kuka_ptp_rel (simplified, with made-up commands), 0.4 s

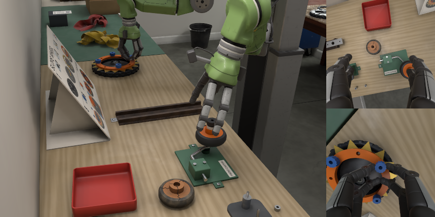R joints 17 -23 45 72 141 117 -19, 404 -298 876, -1 0 -100, -79 61 0, 20, tips 18 -18 146, 18 18 147, -18 5 143, -18 -7 143. L joints 54 12 11 101 138 147 149, 399 528 1030, 32 -1 -95, -26 -96 -8, 126, tips 18 74 147, 18 -74 147, -18 -74 147, -18 74 147. Torso joints 848. Base. Camera 706 1192 1438, -26 -84 -48, -96 29 1

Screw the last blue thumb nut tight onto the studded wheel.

R: PTP_REL {A1 1.59, A2 4.15, A3 -5.41, A4 2.41, A5 -0.86, A6 1.51, A7 42.79}
R: GRIP(4.8)
R: SET_thumb({thumb_x -0.1, thumb_y 1.8, thumb_z -0.7})
R: SET_index({index_x 0.0, index_y -1.9, index_z -1.3})
R: SET_middle({middle_x 0.0, middle_y -2.5, middle_z -0.2})
R: SET_ring({ring_x 0.0, ring_y 1.9, ring_z -0.3})
L: PTP_REL {A1 0.03, A2 -0.04, A3 0.02, A4 0.03, A5 -0.01, A6 0.04, A7 -0.05}
